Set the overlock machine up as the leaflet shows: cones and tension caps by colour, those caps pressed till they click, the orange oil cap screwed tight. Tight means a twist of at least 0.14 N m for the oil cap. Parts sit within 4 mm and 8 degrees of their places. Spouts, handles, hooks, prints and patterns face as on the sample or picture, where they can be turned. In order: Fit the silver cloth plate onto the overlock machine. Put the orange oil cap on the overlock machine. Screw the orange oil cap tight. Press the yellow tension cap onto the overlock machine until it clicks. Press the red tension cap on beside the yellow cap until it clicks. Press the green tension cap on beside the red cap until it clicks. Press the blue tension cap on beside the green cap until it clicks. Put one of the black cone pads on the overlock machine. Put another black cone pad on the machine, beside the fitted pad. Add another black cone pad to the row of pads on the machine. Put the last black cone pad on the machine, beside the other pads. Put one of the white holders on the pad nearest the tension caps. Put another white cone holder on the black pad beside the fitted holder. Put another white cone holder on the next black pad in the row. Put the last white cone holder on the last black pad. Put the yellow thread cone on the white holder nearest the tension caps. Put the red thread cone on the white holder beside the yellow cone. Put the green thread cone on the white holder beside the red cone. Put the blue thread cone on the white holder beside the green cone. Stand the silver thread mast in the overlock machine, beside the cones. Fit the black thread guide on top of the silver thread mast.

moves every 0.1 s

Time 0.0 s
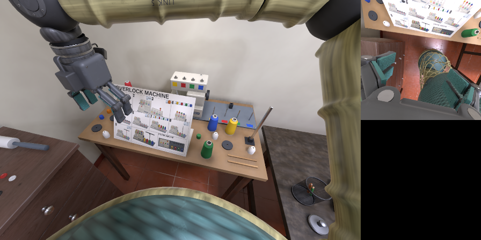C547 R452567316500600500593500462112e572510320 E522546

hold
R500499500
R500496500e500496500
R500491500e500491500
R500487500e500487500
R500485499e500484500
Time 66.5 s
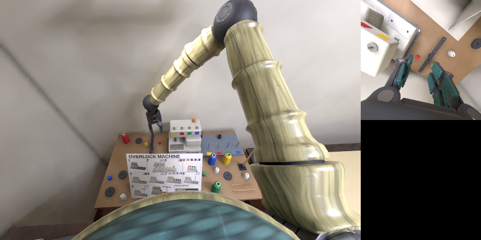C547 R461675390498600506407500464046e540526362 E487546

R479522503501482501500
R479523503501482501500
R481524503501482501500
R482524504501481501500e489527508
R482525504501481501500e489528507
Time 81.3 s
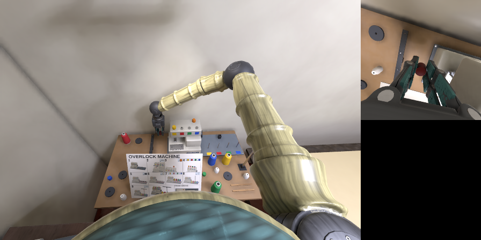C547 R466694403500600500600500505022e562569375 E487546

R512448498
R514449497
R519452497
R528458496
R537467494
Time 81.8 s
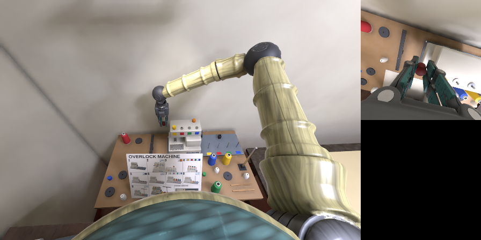C547 R476668401500600500600500505022e577552370 E487546

R545481493
R549494492
R548503493
R542508493
R527511496
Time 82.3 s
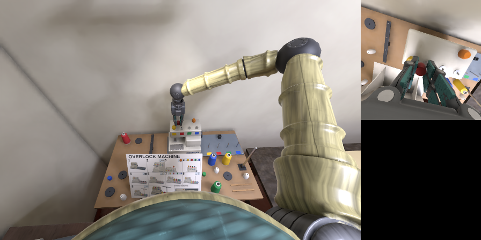C547 R500664398500600500600500505022e600549363 E487546

R513514498
R504511499
R501505500
hold
hold
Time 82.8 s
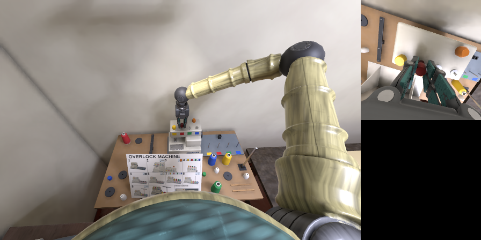C547 R504669397500600500600500505022e603551363 E487546

R499500499
hold
hold
hold
hold
hold
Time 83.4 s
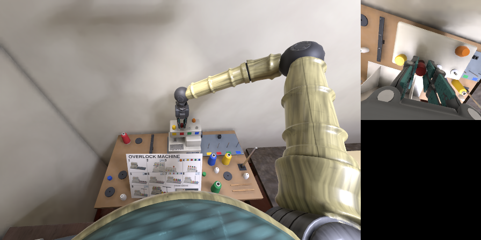C547 R504669397500600500600500505022e602551363 E487546

hold
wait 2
R499500501
R499501501
R499504500
R499506500
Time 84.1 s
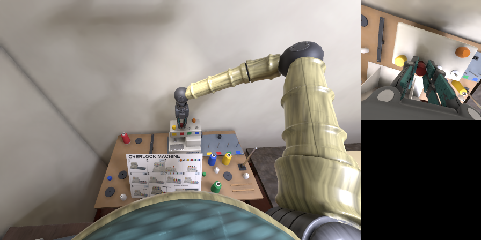C547 R504670397500600500600500505022e602551363 E487546

R500508500
R500509499
R500511499
R500512500
R499511500
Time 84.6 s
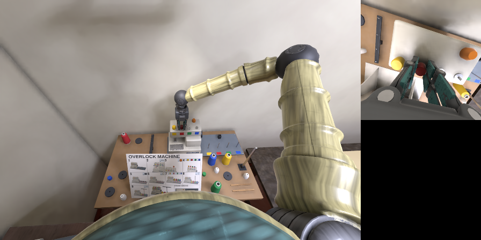C547 R504674397500600500600500505022e601554364 E487546

R499513500
R499514500
hold
hold
R500509500
R500505500
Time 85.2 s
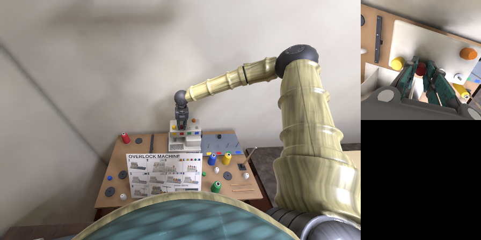C547 R504674398500600500600500505022e601554364 E487546

R499501500
R499498500
hold
hold
R500498500501500500512
hold
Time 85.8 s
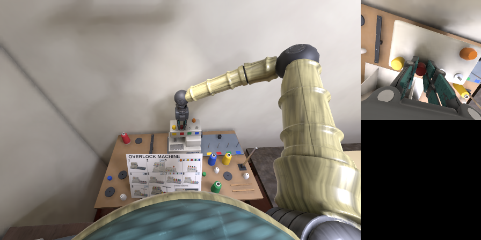C547 R504674397500600500600500505023e601553364 E487546

R499498500
hold
R499495499500499500500
R500487499
R507481500500497500500
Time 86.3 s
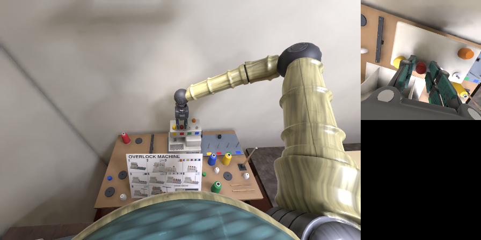C547 R504671397500600500600500506034e602551363 E487546

R519481501501492500500
R532485502502488500504
R543489502502485500500
R549493500502484500506
R551497496502483501500
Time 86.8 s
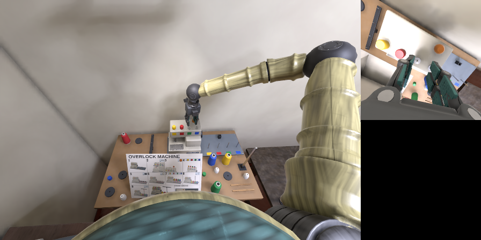C547 R523663398499600504596500529040e620549353 E487546

R550502491502483501504
R549506486502483500500
R544512481502483500504
R538518475502483501500
R530523469502482501500e534521471
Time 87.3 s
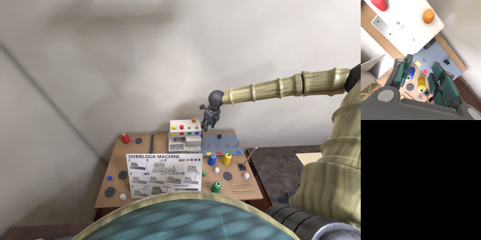C547 R548668389495600507581500558048e645555335 E487546

R520527464502483501500
R512530460502483501500
R504531459502483502500
R497530458502483502500
R492529458501484501500e505514498
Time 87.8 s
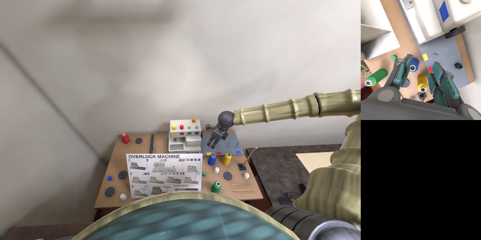C547 R554684368489599508558500582048e656564326 E487546

R489531459501484502500e498516504
R486533461501483502500e495515509
R486535464501483502500e490516514
R486539468500483502500e485515520
R487539474500484503500e474505529
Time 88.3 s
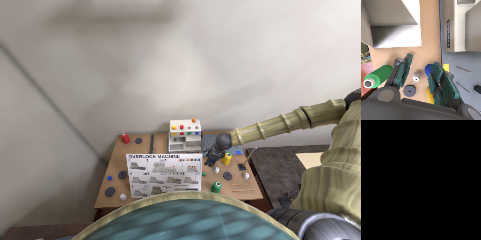C547 R547704347483598506529500596048e651573333 E487546

R489539478500486503500e463499536
R492534485500489502500e462496535
R495526491500494501500e469498527
R498516496500497500500e478499518
R500507499e486499510
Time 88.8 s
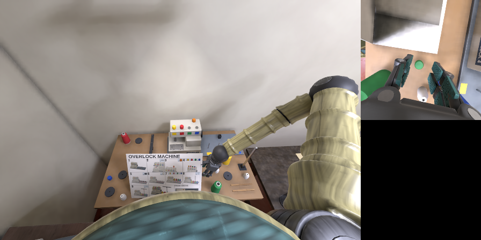C547 R543720340479598502512500599048e634573348 E487546

R500503500e491495507
Re491495506
R499499500e494495504
Re497497502
hold
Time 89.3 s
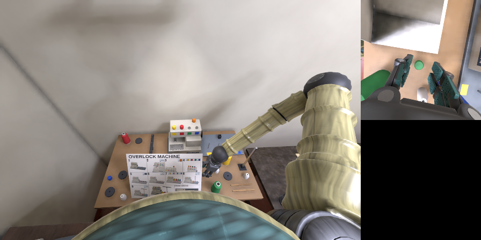C547 R543721340479598502512500599048e630571351 E487546

hold
R498506498
R498513496
R499517497
R499517499
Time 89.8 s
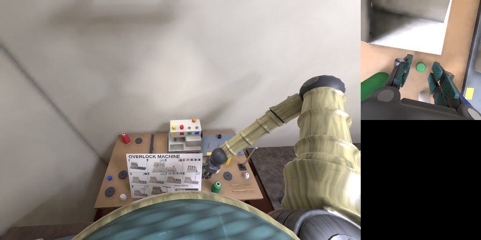C547 R543725339480598502512500599048e629575352 E487546

R499512500
R500505500
hold
hold
R499500500500500500463
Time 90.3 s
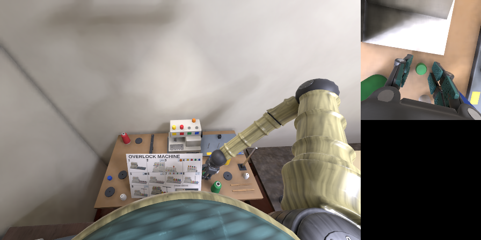C547 R543729339479598502512500599048e628578353 E487546

R499500500
hold
hold
hold
hold
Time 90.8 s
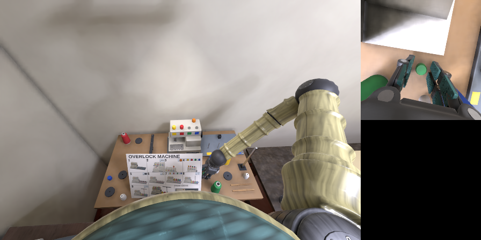C547 R543729339479598502512500599030e628578353 E487546

hold
hold
R500498500
R500490500501501500500e508494495
R501479501501503500500e513486491
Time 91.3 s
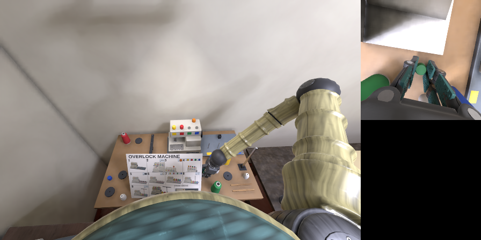C547 R543727339479598503512500599023e629577351 E487546

R506468506500508500500e517476486
R511460513500513500500e521467481
R514455518499516500500e525464475
R516453521499517500500e526464471
R518456525500518500500e523467471
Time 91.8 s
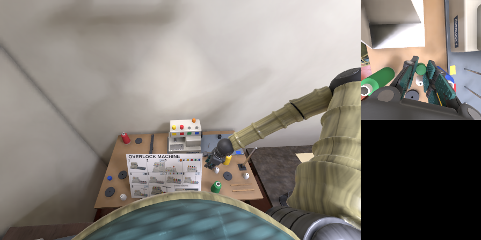C547 R549705347480598507536500593023e642560339 E487546

R520459530500519499500e520470472
R520463536500519499500e515474476
R519468540500518499500e511479481
R515469544500518500500e505482487
R510470545500519500500e499483494
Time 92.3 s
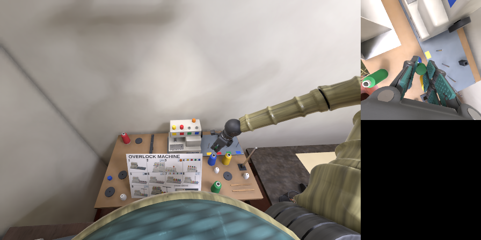C547 R559686367484598514565500576023e650547327 E487546

R501469544500519499500e492483502
R491469542500518499500e485484510
R480469537500518500500e476482517
R470470532500519500500e470480522
R461475525501519500500
